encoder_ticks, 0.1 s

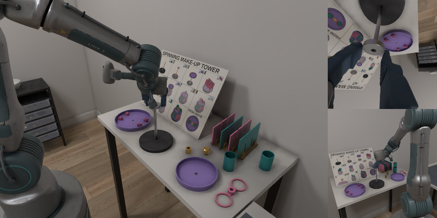R joints 15 1 123 46 55 -94, 476 31 984, 31 53 -79, -80 60 9, 43. Torso joints 21. Base. Camera 98 -618 1370, 49 72 -49, 82 -57 -2
2223,2057,3442,2577,2679,979,43,21,0,0,2048

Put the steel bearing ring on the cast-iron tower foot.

2222,2067,3456,2589,2661,958,33,21,0,0,2048
